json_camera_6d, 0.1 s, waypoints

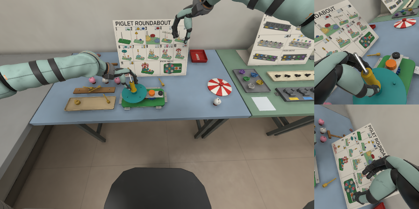R 93 -266 445, 0 55 84, -59 -68 44, 41, tips 12 12 104, 20 66 105, 5 66 105. L -120 -94 544, 35 66 67, -50 73 -46, 32, tips 13 -17 105, 20 -61 106, 5 -62 105. Base. Head 1 46. Camera 518, 0 -54 -84
{"right": {"position": [0.093, -0.266, 0.445], "rotation": [-0.806, 0.494, -0.326, -0.592, -0.677, 0.438], "gripper": 0.041, "thumb": [0.012, 0.012, 0.104], "index": [0.020, 0.066, 0.105], "middle": [0.005, 0.066, 0.105]}, "left": {"position": [-0.120, -0.094, 0.544], "rotation": [0.790, 0.171, -0.588, -0.500, 0.734, -0.459], "gripper": 0.032, "thumb": [0.013, -0.017, 0.105], "index": [0.020, -0.061, 0.106], "middle": [0.005, -0.062, 0.105]}, "base": [0.000, 0.000, 0.000], "head": [0.017, 0.803]}

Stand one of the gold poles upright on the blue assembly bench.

{"right": {"position": [0.093, -0.266, 0.445], "rotation": [-0.808, 0.494, -0.323, -0.590, -0.679, 0.438], "gripper": 0.043, "thumb": [0.012, 0.012, 0.104], "index": [0.020, 0.066, 0.105], "middle": [0.005, 0.067, 0.105]}, "left": {"position": [-0.129, -0.111, 0.527], "rotation": [0.790, 0.170, -0.588, -0.500, 0.734, -0.459], "gripper": 0.033, "thumb": [0.013, -0.017, 0.105], "index": [0.021, -0.062, 0.106], "middle": [0.005, -0.062, 0.105]}, "base": [0.000, 0.001, 0.000], "head": [0.021, 0.794]}
